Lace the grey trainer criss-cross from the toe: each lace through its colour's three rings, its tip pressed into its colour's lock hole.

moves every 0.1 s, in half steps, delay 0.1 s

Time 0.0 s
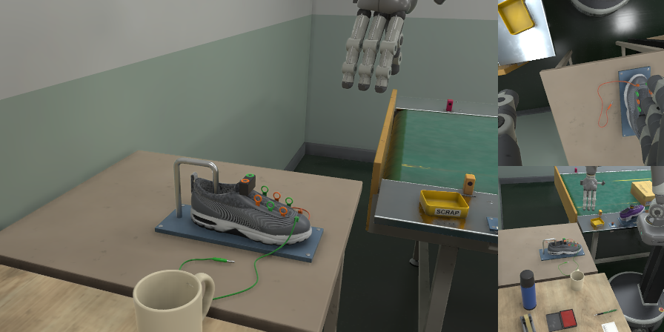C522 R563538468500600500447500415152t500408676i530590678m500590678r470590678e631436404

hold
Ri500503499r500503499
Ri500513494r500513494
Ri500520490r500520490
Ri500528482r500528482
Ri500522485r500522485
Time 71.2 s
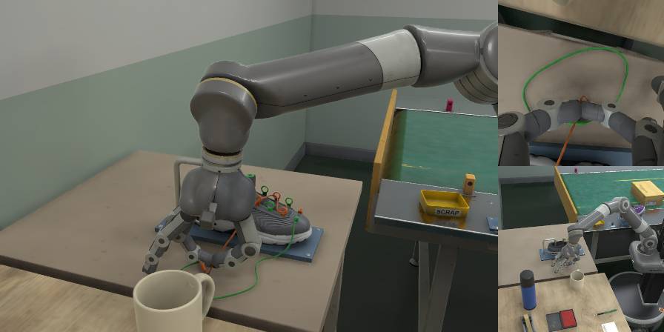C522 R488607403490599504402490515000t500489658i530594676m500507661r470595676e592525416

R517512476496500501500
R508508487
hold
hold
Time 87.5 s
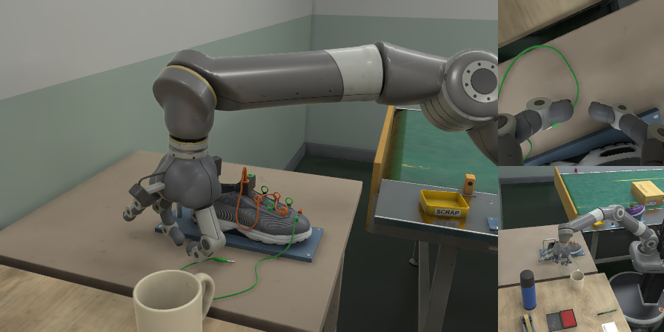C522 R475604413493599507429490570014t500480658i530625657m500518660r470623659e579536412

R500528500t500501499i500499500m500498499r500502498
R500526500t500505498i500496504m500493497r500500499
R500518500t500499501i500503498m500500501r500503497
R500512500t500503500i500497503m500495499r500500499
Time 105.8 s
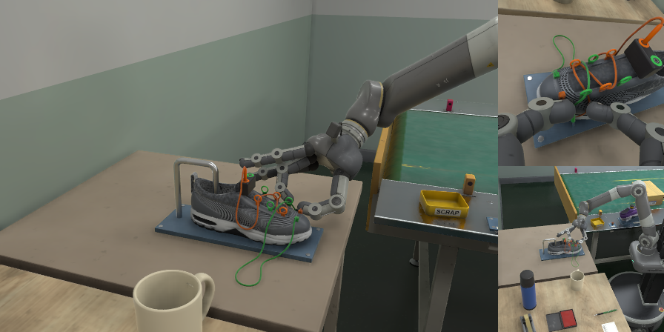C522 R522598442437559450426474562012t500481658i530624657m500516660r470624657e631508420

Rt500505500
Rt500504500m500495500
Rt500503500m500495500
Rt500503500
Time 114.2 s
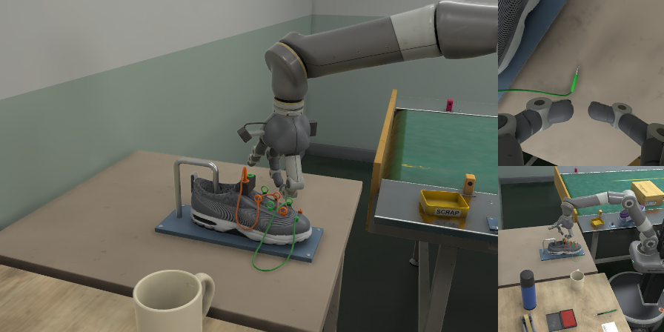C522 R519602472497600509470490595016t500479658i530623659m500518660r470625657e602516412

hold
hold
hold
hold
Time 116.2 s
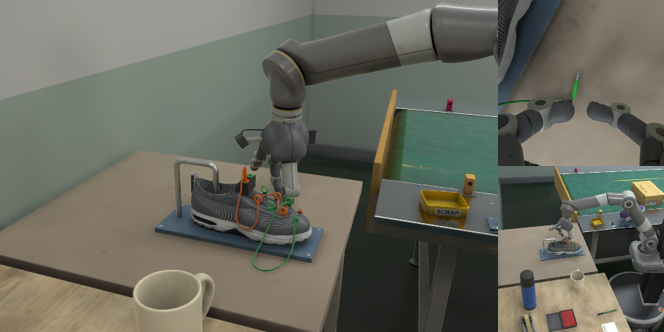C522 R518607470498600510482490598011t500481657i530622659m500515659r470623658e600517412

R499520498t500502500i500502498m500500501r500502498
R499512498500502500500t500501500m500498500r500501499
R499510498t500501501i500503497m500500501r500502498
Rt500501499i500502498m500497499r500501499
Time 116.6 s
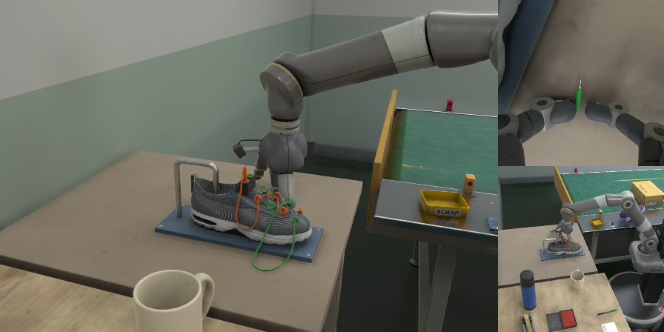C522 R518611470499600510486490599008t500482657i530622660m500514659r470623659e600518412

Rt500503499i500499501m500494498r500498502
Rt500500501i500505496m500501501r500503497
Ri500505496
Rt500502502i500504496m500498502r500504497
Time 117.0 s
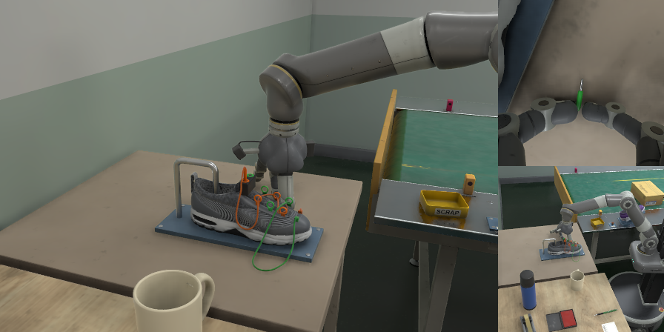C522 R518612469499600510486490599004t500484656i530622660m500512659r470622660e600518412

Rt500504501
Rt500504501m500495500
Rt500504501m500496500
Rt500499500m500499499
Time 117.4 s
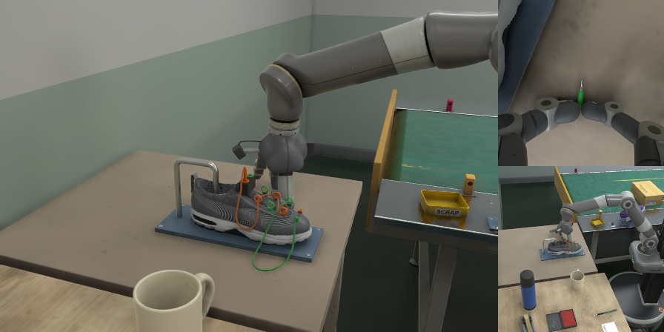C522 R518612469499600510486490599000t500487657i530625657m500510661r470624657e600518412

Rt500505497i500497503m500488493r500497503
Rt500511492i500493506m500479485r500493506
Rt500516489i500493506m500473480
Ri500492506r500492506
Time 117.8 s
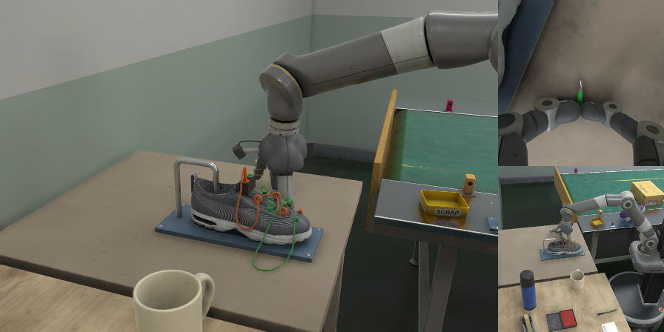C522 R518612469499600510486490599000t500487657i530621660m500508660r470621661e600518412

R501500502t500517488i500492506m500473480r500492506
R503488498501496502500i500492506r500492506
R506470491503492500500i500492505r500492505
R508450480507488503500i500492505r500492505
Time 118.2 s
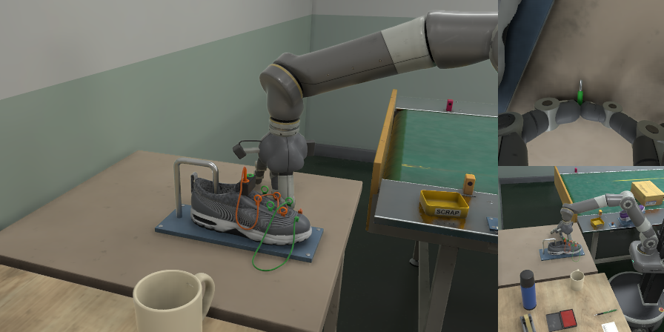C522 R518610469498599510484490598000t500487657i530612667m500508660r470612667e601516411

R512438472510482503500i500492505r500492505
R518428463514474502500i500492505r500492505
R519426457518470505500i500492505r500492504
R521438453519468503500
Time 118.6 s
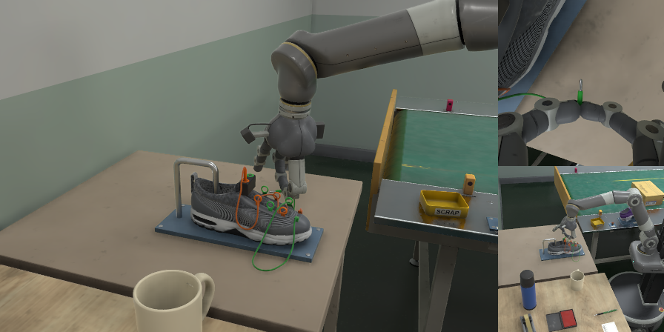C522 R521596463493598518469481593000t500487657i530602673m500508660r470602673e613508402

R524454454521466502500
R521474453524464500500i500499500r500496501
R517486454526462499500
R510492459526464499500
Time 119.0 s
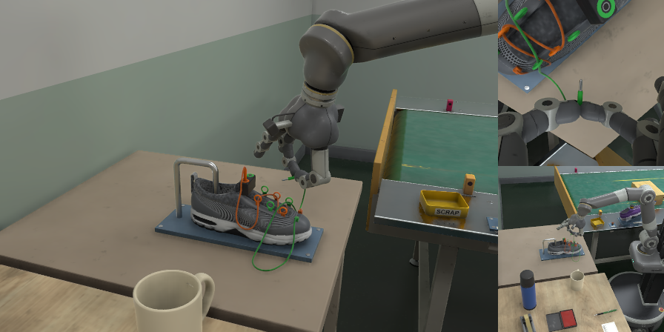C522 R526587453485593532447465577000t500487657i530598676m500508660r470596676e627502391

R503490466525466497500i500498500m500473480
R489488471527466496500
R480486475528466495500i500497501
R475486478530468494500
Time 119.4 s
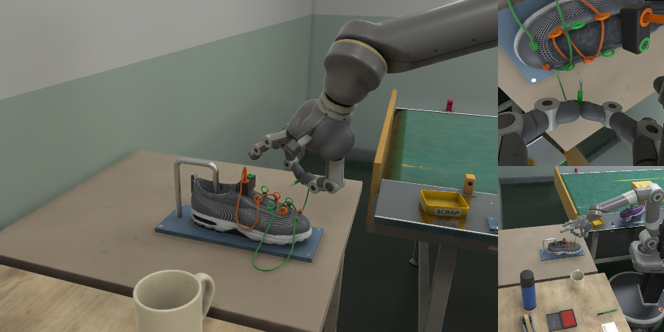C522 R525584446476586545428453551000t500487658i530596676m500508660r470594676e634500386

R473486482530470494500
R471494483527474493500
R475502486523478494500
R479510488517484496500
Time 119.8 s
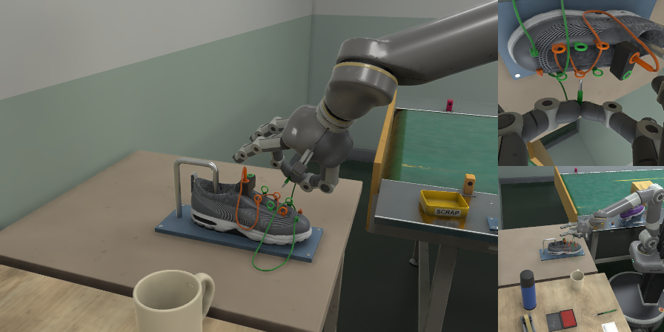C522 R519582442469576556417449523000t500487658i530595676m500508660r470594676e633500385

R486516490510492498500
R490520492
R494520495
hold
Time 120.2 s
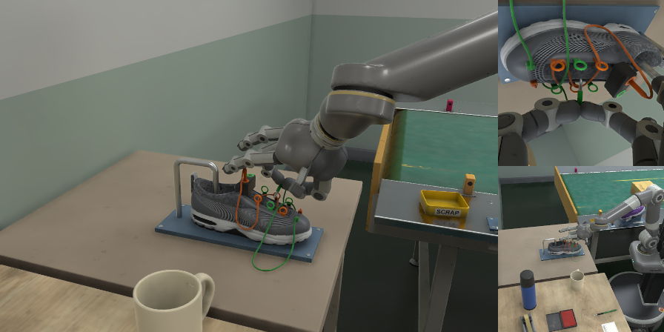C522 R516586440467573560415449515000t500487658i530594676m500508660r470594676e630501386

R500502500500498500500
R501500502
hold
R500500500
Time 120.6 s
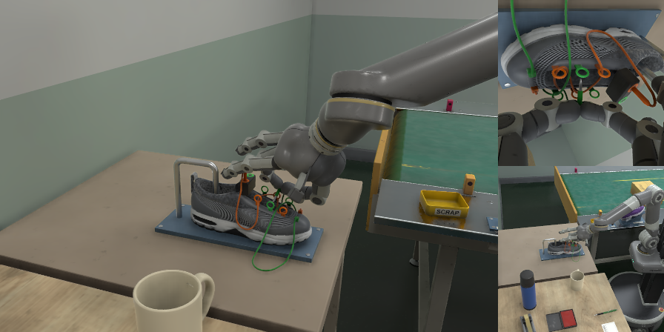C522 R516587440466573559415449515000t500487658i530594676m500508660r470594676e630501386

R498502497497502500500
R494506495494502499500
R491508494489500495500
R491508491483498493500
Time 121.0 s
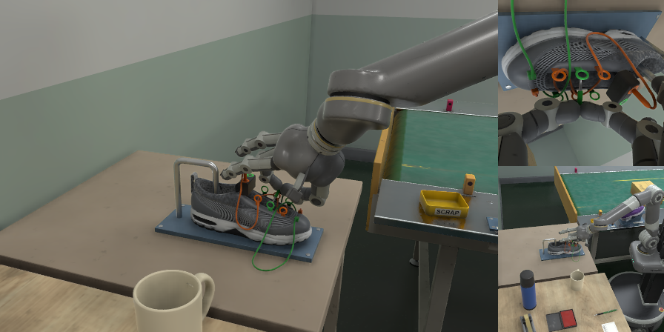C522 R515588439467575557415450517000t500487658i530594676m500508660r470594676e629501386

R493510490483496493500
R493508490484496494500
R493506490487492499500
R493506490491488504500
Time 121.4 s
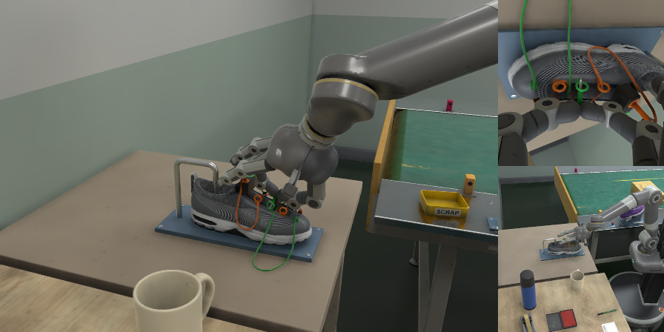C522 R513590437470583547412457520000t500487658i530594676m500508660r470594676e627501388

R497504492495486511500
R498504494498486514500t500518487m500474481
R499500496497490510500
Rt500518488m500472479
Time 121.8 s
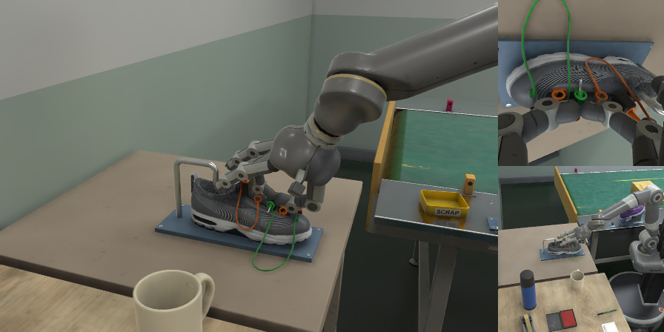C522 R512591435459582541414451513000t500487658i530594676m500508660r470594676e631500387

hold
hold
hold
Rt500513491i500508496m500479485r500508497
Rt500503496i500517491m500494494r500519490
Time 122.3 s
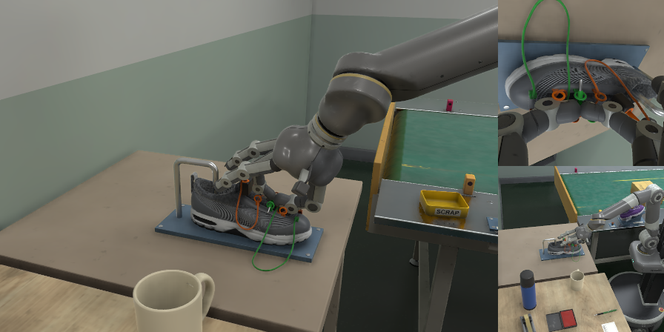C522 R512590435459582540414451512000t500488658i530596676m500508660r470596675e631500387

Rt500497500i500525484m500505499r500524486
Rt500495500i500517489m500507500r500519487
Rt500495501i500514490m500508501r500514489
Rt500497501i500508494m500504501
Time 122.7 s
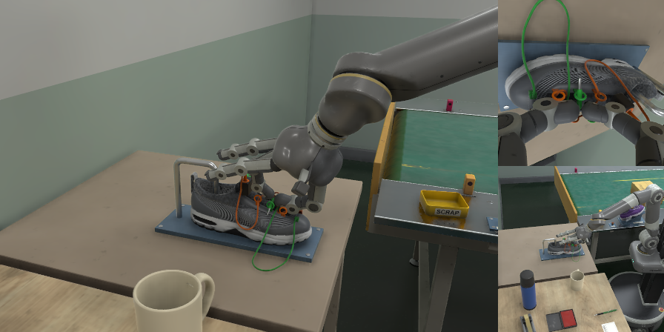C522 R512590435459582540414451512006t500484658i530619661m500514660r470620661e631500387

Ri500506495
Ri500502498
R502496499i500503497
R502490499502502499500
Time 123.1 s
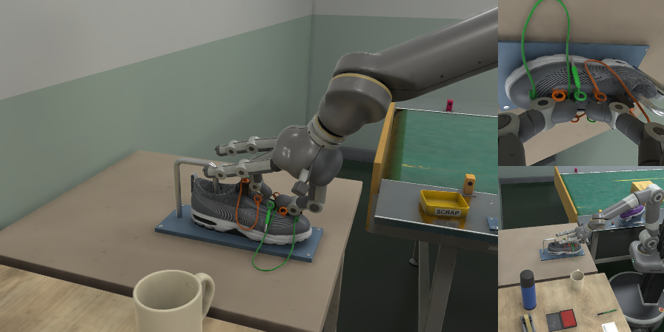C522 R512590435459582540414451513009t500483658i530622659m500515660r470624657e632500387

R501486494505502497500
R500488490510504493500
R500490486516508491500
R497492482521510488500
